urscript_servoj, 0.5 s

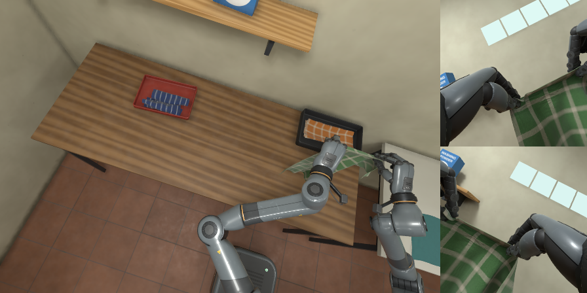R joints 54 35 -30 110 7 -63 57, 686 -54 477, 72 25 -65, 66 2 75, 0, tips 17 36 125, 24 52 125, 6 49 126, -13 41 61. L joints 55 58 -37 116 15 -56 72, 680 112 477, 72 -26 -64, -67 -1 -74, 0, tips 17 -39 125, 24 -52 125, 6 -51 125, -14 -42 56. Torso joints 706. Base. Camera 291 490 1146, 35 0 -94, 30 -95 11
servoj([0.9447, 0.6098, -0.5282, 1.9183, 0.1179, -1.1067, 0.9940]) # right
rq_move(255) # right
set_thumb([0.017, 0.036, 0.125]) # right
set_index([0.024, 0.052, 0.125]) # right
set_middle([0.006, 0.049, 0.126]) # right
set_ring([-0.013, 0.041, 0.061]) # right
servoj([0.9616, 1.0036, -0.6413, 2.0164, 0.2607, -0.9728, 1.2643]) # left
rq_move(255) # left
set_thumb([0.017, -0.039, 0.125]) # left
set_index([0.024, -0.052, 0.125]) # left
set_middle([0.006, -0.051, 0.125]) # left
set_ring([-0.014, -0.042, 0.056]) # left
set_torso([0.706])
set_base([0.000, 0.000, 0.0000])

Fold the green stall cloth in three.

servoj([0.9378, 0.6384, -0.5182, 1.9272, 0.1211, -1.1142, 0.9886]) # right
set_thumb([0.017, 0.047, 0.122]) # right
set_index([0.024, 0.046, 0.123]) # right
set_middle([0.006, 0.046, 0.124]) # right
servoj([0.9605, 1.0074, -0.6371, 2.0154, 0.2598, -0.9769, 1.2644]) # left
set_thumb([0.018, -0.054, 0.120]) # left
set_index([0.023, -0.043, 0.122]) # left
set_middle([0.006, -0.046, 0.122]) # left
set_ring([-0.013, -0.042, 0.057]) # left
set_torso([0.704])
set_base([0.000, 0.000, -0.0003])
